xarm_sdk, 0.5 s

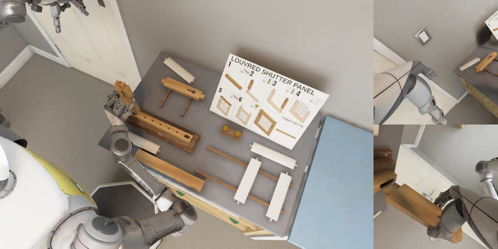R 487 138 207, 98 22 1, -22 98 -1, 52, tips 13 17 134, 26 85 135, 8 85 135, -11 47 60. L 540 405 416, 0 0 -100, -100 0 0, 104, tips 9 10 133, 26 -112 135, 7 -113 135, -11 -43 72. Base. Camera 235 -406 1100, 31 27 -91, 62 -78 -2
right.set_servo_cartesian([486.5, 137.7, 207.2, -47.3, 89.0, -34.6])
right.set_gripper_position(423)
right.move_thumb(13.1, 16.9, 133.8)
right.move_index(26.1, 84.6, 135.3)
right.move_middle(7.5, 84.9, 135.2)
right.move_ring(-11.1, 46.6, 60.0)
left.set_servo_cartesian([540.2, 404.6, 415.9, 179.8, -0.1, -89.9])
left.set_gripper_position(850)
left.move_thumb(8.7, 10.1, 133.0)
left.move_index(25.8, -112.4, 134.9)
left.move_middle(6.5, -112.6, 135.3)
left.move_ring(-11.1, -43.3, 71.8)
base.move(0.0, 0.0, 0.0)

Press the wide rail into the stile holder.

right.set_servo_cartesian([485.6, 139.1, 207.2, 119.5, 89.9, 131.5])
right.set_gripper_position(301)
right.move_thumb(15.1, 54.9, 123.8)
right.move_index(23.6, 64.3, 131.5)
right.move_middle(5.8, 65.5, 129.1)
right.move_ring(-11.0, 45.7, 60.7)
left.set_servo_cartesian([540.3, 404.5, 415.9, 179.8, -0.1, -89.9])
left.move_thumb(8.8, 9.9, 133.1)
left.move_index(25.9, -112.5, 134.8)
left.move_ring(-11.1, -43.2, 72.2)
